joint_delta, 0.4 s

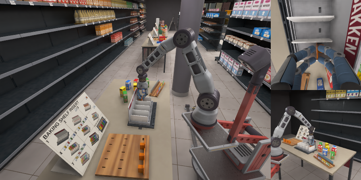R joints 41 24 113 2 43 -22, 675 -320 102, 2 2 -100, 93 -36 1, 5, tips 19 -9 145, 18 13 148, -18 13 147, -18 -8 146. Torso joints 368. Base. Camera 880 684 747, -13 -86 -49, -99 16 -4

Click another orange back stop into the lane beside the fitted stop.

R463418564499519538522t500487501i500509499m500509498r500486500 B500500500
